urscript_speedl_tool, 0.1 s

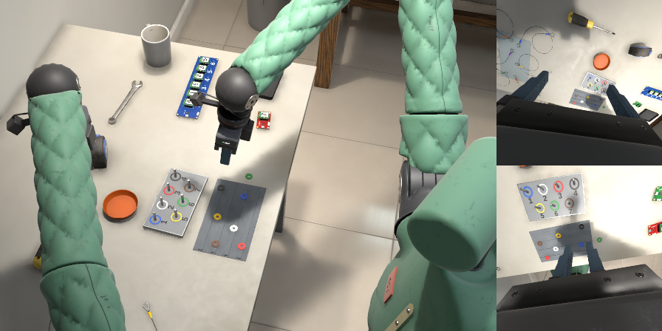R -42 1100 911, -12 99 4, 20 -1 98, 26. L -318 961 758, 0 100 0, 12 0 99, 110. Camera 1254, 0 78 62, 100 -1 0

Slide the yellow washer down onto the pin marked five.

speedl(in_tool([-0.010, -0.169, 0.196, 0.02, 0.08, 0.00]), a=5) # right
rq_move(194) # right
speedl(in_tool([0.000, -0.001, 0.000, 0.00, 0.00, 0.00]), a=5) # left
rq_move(0) # left
